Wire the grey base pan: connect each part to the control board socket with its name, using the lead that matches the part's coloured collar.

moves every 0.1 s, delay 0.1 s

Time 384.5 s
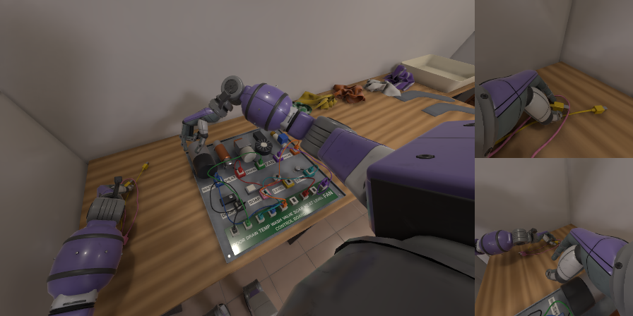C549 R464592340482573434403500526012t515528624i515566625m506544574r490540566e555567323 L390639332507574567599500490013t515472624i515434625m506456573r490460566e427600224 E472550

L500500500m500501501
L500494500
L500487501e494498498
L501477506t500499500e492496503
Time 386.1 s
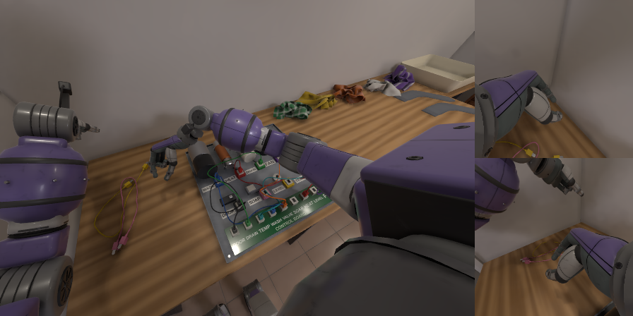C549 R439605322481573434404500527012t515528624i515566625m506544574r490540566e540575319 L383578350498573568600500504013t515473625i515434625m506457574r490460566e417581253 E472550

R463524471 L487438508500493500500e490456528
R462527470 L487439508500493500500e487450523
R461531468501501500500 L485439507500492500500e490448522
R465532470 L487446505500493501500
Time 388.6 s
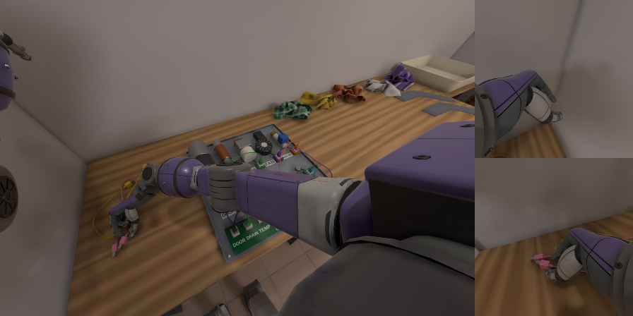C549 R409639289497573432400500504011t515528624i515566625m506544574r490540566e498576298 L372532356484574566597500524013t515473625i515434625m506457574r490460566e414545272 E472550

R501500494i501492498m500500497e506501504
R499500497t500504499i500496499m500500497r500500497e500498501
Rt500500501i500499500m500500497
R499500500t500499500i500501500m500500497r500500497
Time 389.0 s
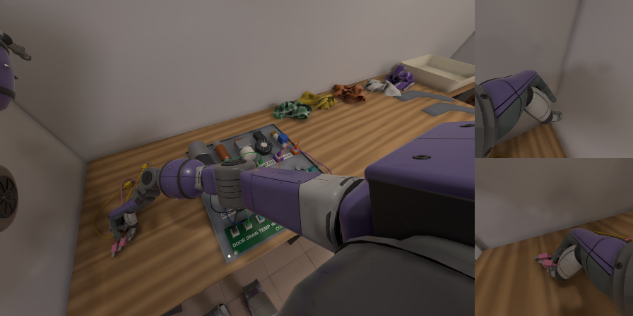C549 R410640286497573432400500504002t515534623i516559624m507544570r490540562e500577300 L372532356484574566597500524013t515473625i515434625m506457574r490460566e414545272 E472550

Rt500501500i500499500m500500497r500501498
hold
R500499501r500502499
R500494501r500501500
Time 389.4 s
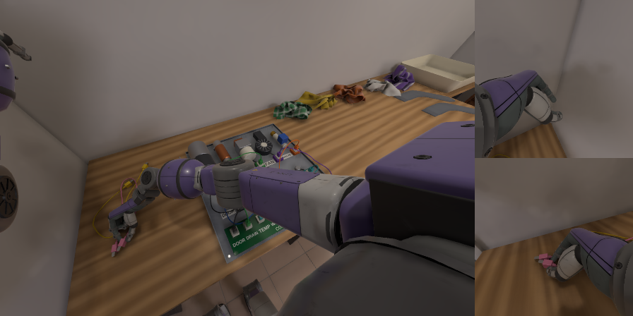C549 R410640286497573432400500504004t516533623i516560624m507544567r490541559e500577299 L372532356484574566597500524013t515473625i515434625m506457574r490460566e414545272 E472550

R500488500
R500478500e511490519
R500471502e512485523
R500466516501500501500t500502500i500498500e509483521
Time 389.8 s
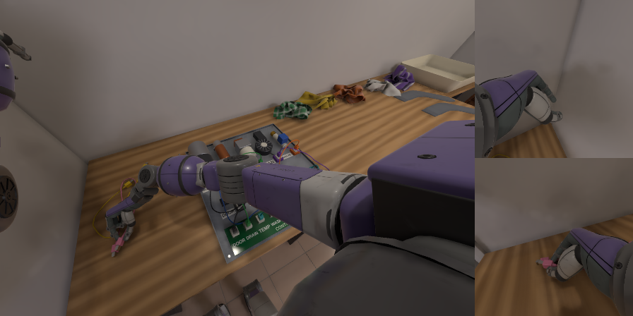C549 R409635286497573432400500504004t515533623i516560624m507544567r490542559e502575303 L372532356484574566597500524013t515473625i515434625m506457574r490460566e414545272 E472550

R498465530502500503500e504483516
R495460537504499507500e502480515
R491453537507499511500t500503499i501497499
R488448536509499513500
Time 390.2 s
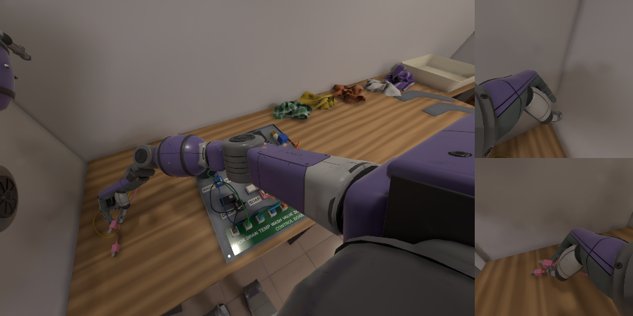C549 R408620296493575434400495504003t515533624i516560625m507544566r490542559e505568311 L372532356484574566597500524013t515473625i515434625m506457574r490460566e414545272 E472550

R487448533510499514500
R486448531511500514500t500503500
R485447529512500514500e498477509
R483444529513500514500e496474508
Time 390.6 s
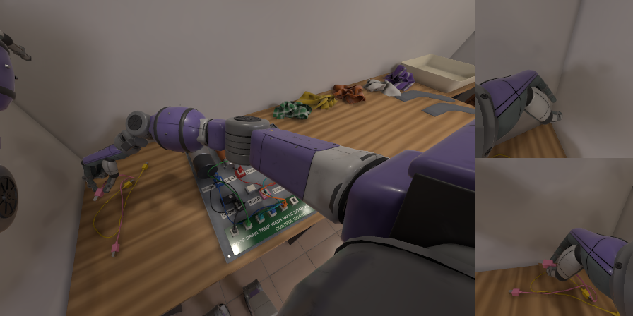C549 R403598311479581446403475501003t515534623i516560625m507544566r490542559e506559317 L372532356484574566597500524013t515473625i515434625m506457574r490460566e414545272 E472550

R484445528512500514500e494475505
R485446527512501513500
R486446527511501511500
R489452525509501509500
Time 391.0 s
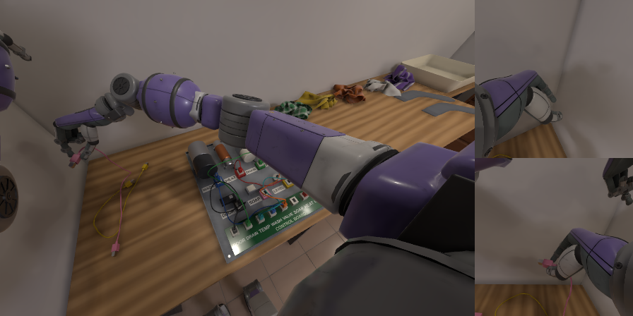C549 R395575324462584461410457495003t515534624i516560625m507544566r490542559e503548319 L372532356484574566597500524013t515473625i515434625m506457574r490460566e414545272 E472550

R492461520506501506500
R495469518504501503500
R499478513
R511489508
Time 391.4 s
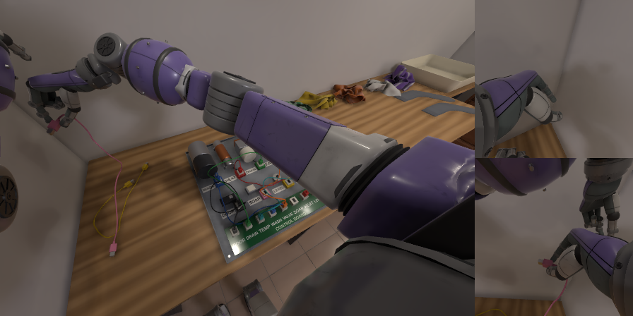C549 R391558333454583470414449491003t515534624i516560625m507544566r490542559e498539317 L372532356484574566597500524013t515473625i515434625m506457574r490460566e414545272 E472550

R524497503
R539503500499499502500
R550505498498497504500
R559508498498494507500t501504499i500496500e562529518
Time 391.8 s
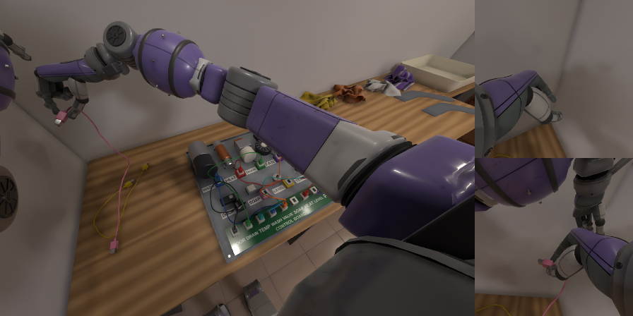C549 R400555335453583470415449491003t515534624i516560625m507544566r490542559e508541324 L372532356484574566597500524013t515473625i515434625m506457574r490460566e414545272 E472550

R564509497498492511500t501505498i500495499e563533510
R567511496498493514500t501506498i500494498m500501499r500501499e566539502
R567514495499495515500t501507498i501493498m500501498r500501498e566542493
R567515495502499516500t500508498i501492498m500501498e568540485
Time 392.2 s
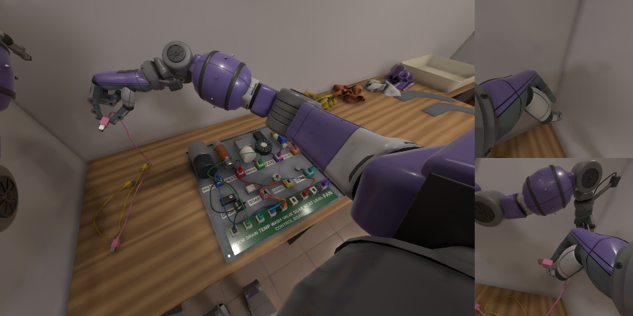C549 R425558334445575464424437485002t516534624i516559625m507544566r490542559e535555329 L372532356484574566597500524013t515473625i515434625m506457574r490460566e414545272 E472550

R565515494504503516500t501509497i502491497m500501498r500500498e569535476
R567518493507508515500m500500498e574530467
R566519492510512513500t501510497i502490496e575522460
R565521492513515508500i501490497r500501499e575510456
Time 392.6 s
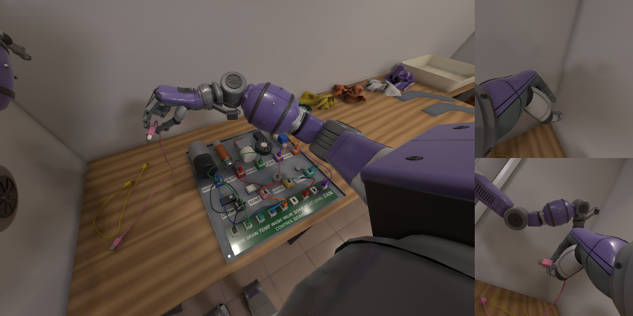C549 R452564331428563472439423484002t516534624i516559625m507545564r490543557e564569319 L372532356484574566597500524013t515473625i515434625m506457574r490460566e414545272 E472550

R561521491516516504500e570498454
R555520492517515500500e562486457
R547519492517514496500e551479462
R541519494517513494500e542475465
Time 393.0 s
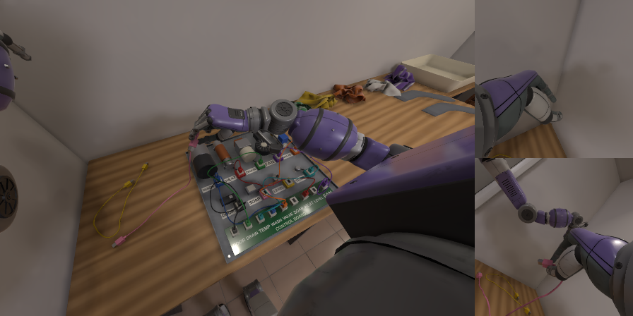C549 R477572329420560503440422480002t516535624i516559625m507545563r490543556e594569301 L372532356484574566597500524013t515473625i515434625m506457574r490460566e414545272 E472550

R538520494517510491500e536472469
R536518494517509489500e529473471
R534521494517508488500e524481469
R536524493519506485500e521485465
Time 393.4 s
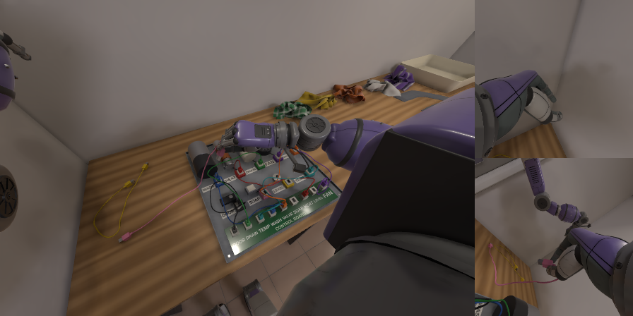C549 R494580327430565530428436473002t516535624i516559625m507545563r490544556e609559287 L372532356484574566597500524013t515473625i515434625m506457574r490460566e414545272 E472550

R539527494520505482500e518485464
R541533494522503478500e517482466
R541539494522501476500e512486469
R539546495520498477500e507498469
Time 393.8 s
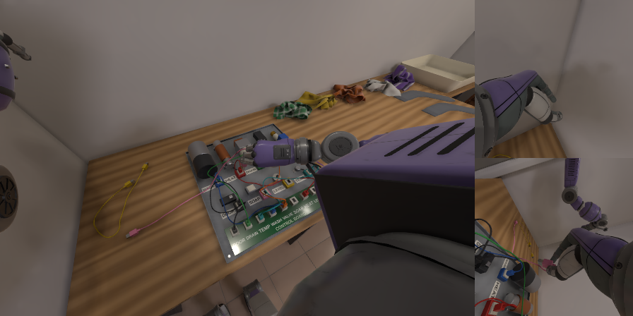C549 R510591326450567554414465464002t516535624i516559625m507545563r490544556e617553273 L372532356484574566597500524013t515473625i515434625m506457574r490460566e414545272 E472550

R535551496516497480500e504504474
R528553496510497487500e501505485
R519548497504499494500
R511538499
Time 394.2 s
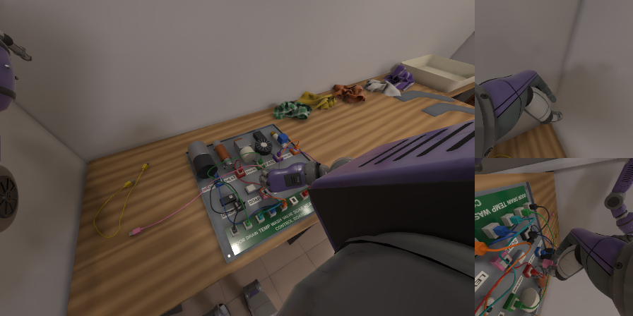C549 R525611324465564568410498456002t516535624i516559625m507545563r490544556e618553263 L372532356484574566597500524013t515473625i515434625m506457574r490460566e414545272 E472550

R506529500
R502516500t500508498i501491497
Rt500504499i501495498
Ri501496499m500500501r500499501
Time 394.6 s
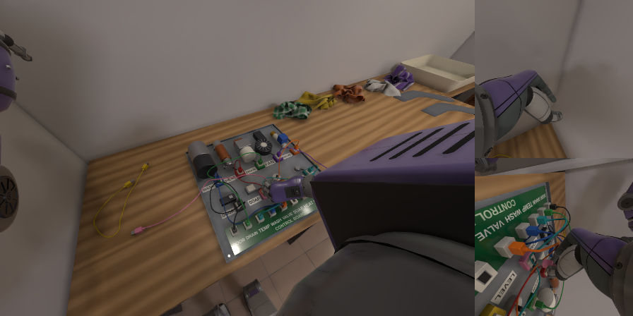C549 R528624324466564569410500456002t516535624i516559625m507545563r490544556e616560260 L372533356484574566597500524013t515473625i515434625m506457574r490460566e414545272 E472550

Rt500504499m500500503r500499502
Rr500499503
hold
hold
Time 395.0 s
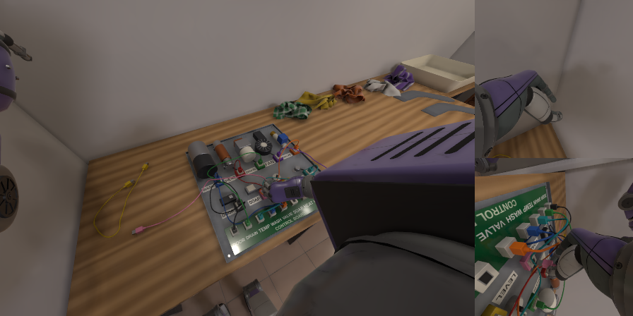C549 R528624324467564569410500456003t515534624i516559625m507544565r490542557e616560260 L372532356484574566597500524013t515473625i515434625m506457574r490460566e414545272 E472550

hold
hold
R500503497503499504500
R498507495506498507500m500499501r500499501
R497507495506498506500
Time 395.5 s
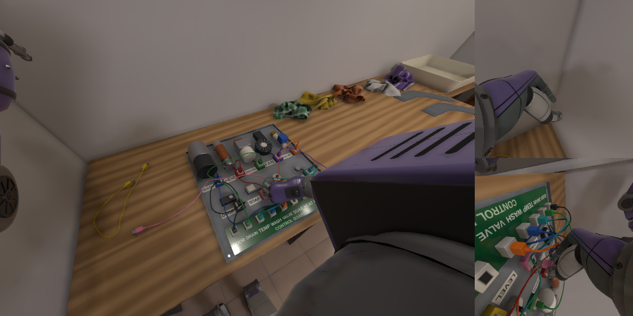C549 R528624323465563569410499456003t515534624i516559625m507545566r490542559e615562257 L372532356484574566597500524013t515473625i515434625m506457574r490460566e414545272 E472550

R498506498
R502504502
R505502503
R507500503
